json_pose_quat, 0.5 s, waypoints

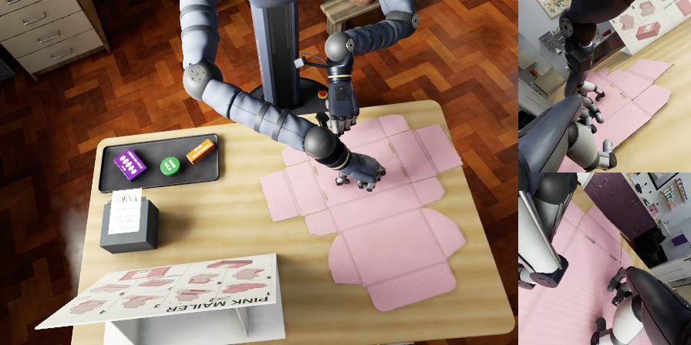R 641 -3 0, 18 -3 -98, 24 97 2, 30, tips 16 16 107, 16 78 108, 6 44 74, -10 40 66, -21 39 59. L 487 -19 28, 23 -15 -96, -95 18 -26, 16, tips 16 -24 109, 17 -68 107, 6 -44 72, -10 -40 64, -21 -39 58. Camera 1003 -280 943, -45 4 -89, 28 95 -10
{"right": {"position": [0.641, -0.003, 0.000], "rotation": [0.092, 0.122, 0.988, -0.003], "gripper": 0.030, "thumb": [0.016, 0.016, 0.107], "index": [0.016, 0.078, 0.108], "middle": [0.006, 0.044, 0.074], "ring": [-0.010, 0.040, 0.066], "little": [-0.021, 0.039, 0.059]}, "left": {"position": [0.487, -0.019, 0.028], "rotation": [0.043, -0.625, 0.767, -0.134], "gripper": 0.016, "thumb": [0.016, -0.024, 0.109], "index": [0.017, -0.068, 0.107], "middle": [0.006, -0.044, 0.072], "ring": [-0.010, -0.040, 0.064], "little": [-0.021, -0.039, 0.058]}}

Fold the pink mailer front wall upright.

{"right": {"position": [0.638, -0.005, -0.024], "rotation": [0.086, 0.118, 0.989, -0.010], "gripper": 0.029, "thumb": [0.017, 0.015, 0.108], "index": [0.017, 0.074, 0.109]}, "left": {"position": [0.488, -0.017, -0.004], "rotation": [-0.017, -0.635, 0.770, -0.060], "gripper": 0.029, "thumb": [0.016, -0.017, 0.107], "index": [0.016, -0.077, 0.108], "middle": [0.006, -0.044, 0.075], "ring": [-0.010, -0.040, 0.066], "little": [-0.022, -0.039, 0.060]}}
